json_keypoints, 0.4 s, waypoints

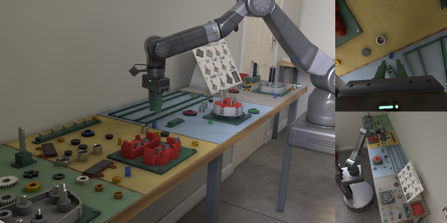R 570 441 923, -1 -1 -100, 93 -36 0, 28. Base. Camera -154 1511 1283, 51 -81 -27, -84 -54 3
{"arm": {"points": [571.2, 441.7, 1043.1, 548.0, 449.4, 923.2, 592.9, 432.2, 923.1]}, "base": [0.0, 0.0, 0.000]}

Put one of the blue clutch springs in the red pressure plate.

{"arm": {"points": [571.6, 442.9, 994.0, 548.8, 451.5, 874.1, 593.8, 434.7, 873.9]}, "base": [0.0, -0.1, 0.000]}
